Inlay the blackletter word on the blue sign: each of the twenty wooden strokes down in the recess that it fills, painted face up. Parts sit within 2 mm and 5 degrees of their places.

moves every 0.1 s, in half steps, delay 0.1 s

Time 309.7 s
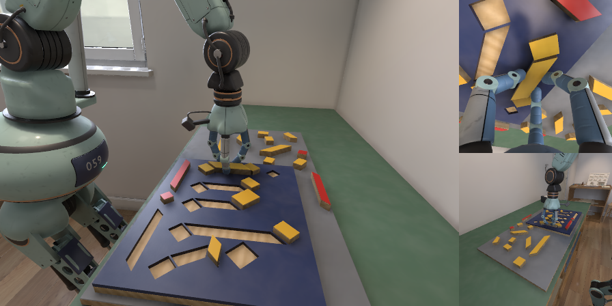C525 R499568383502600506512494599026t500475647i515511646m484510646e446437393

R502506506485500505500i497497499m503497498
R502506506487500503500
hold
R501500502497500500500
hold
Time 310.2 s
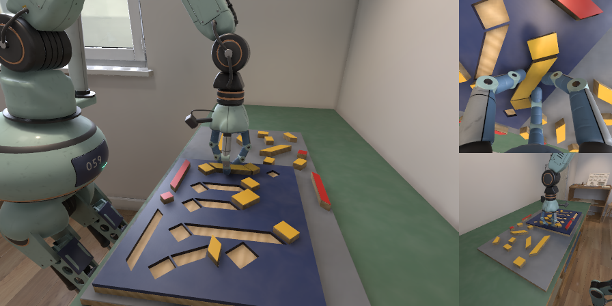C525 R500569384499600497512504599025t500475647i514511646m485511646e448438396

R500500500
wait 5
Rt500505498i499497499
Rt500502500i500499500m501499500
Rt500499500i501500500m499500500
Rt500497500i503502500m497502500
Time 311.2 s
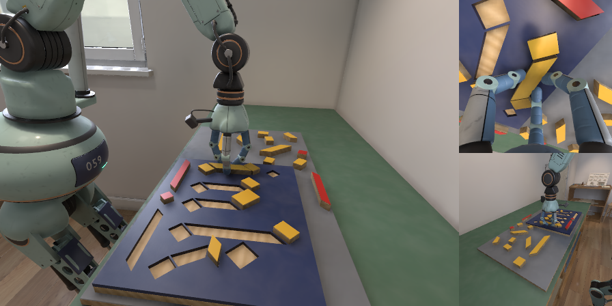C525 R500569384499600496511504599025t500474647i514511646m486511646e448438396

Rt500495499i505503500m495503500
Rt500493499i511505500m490504500
Rt500497500i509503501m491503501
Rt500501500
hold
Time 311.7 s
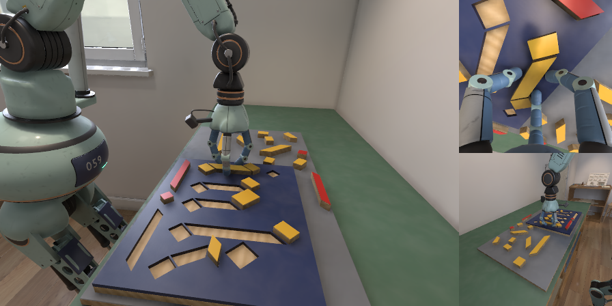C525 R500569384499600496511504599043t500467647i523515646m476515646e448438396

Ri502500500
R500500500i502500500m498500500
R500492500i502500500
R503482500
R514478507500504500500
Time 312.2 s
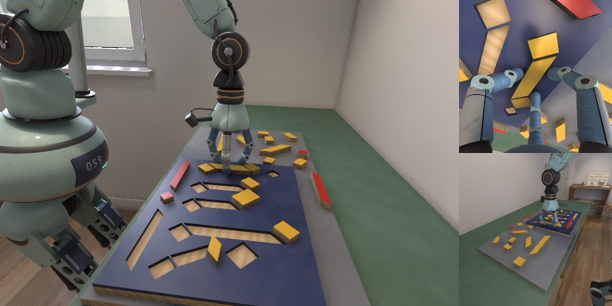C525 R500568384499600496511504599044t500470647i526515646m474515646e447438396

R529480515500506500500
R550488528500510500500
R571496537502516499500m501500500
R586500545502518499500
R591502548502520499500
